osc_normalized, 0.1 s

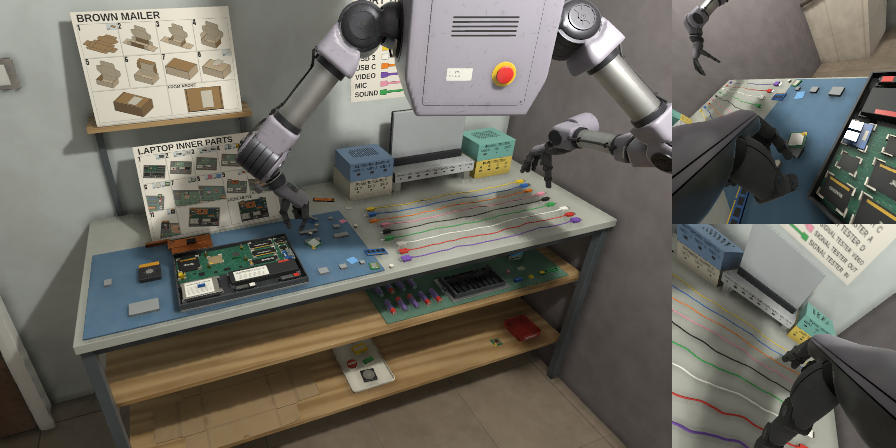R 320 -370 173, 0 0 -100, 97 25 0, 96, tips 15 -12 123, 26 105 124, 5 106 125, -16 106 122, -40 102 103. L 225 395 58, -3 3 -100, 15 99 2, 9, tips 15 -29 124, 22 -64 126, 5 -43 74, -11 -40 66, -27 -38 60. Base. Camera -1025 301 814, 86 -2 -52, -2 -100 0

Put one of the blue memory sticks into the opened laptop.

[0.000, 0.000, 0.000, 0.000, 0.000, 0.000, -1.00, 0.000, 0.000, 0.000, 0.000, 0.000, 0.000, 0.000, 0.000, 0.000, 0.000, 0.000, 0.000, 0.000, 0.000, 0.000, 0.049, -0.009, 0.000, -0.004, -0.020, 0.106, 0.81, 0.000, 0.000, 0.000, 0.000, 0.000, 0.000, 0.000, 0.000, 0.000, 0.000, 0.000, 0.000, 0.000, 0.000, 0.000, 0.000, 0.000, 0.000]
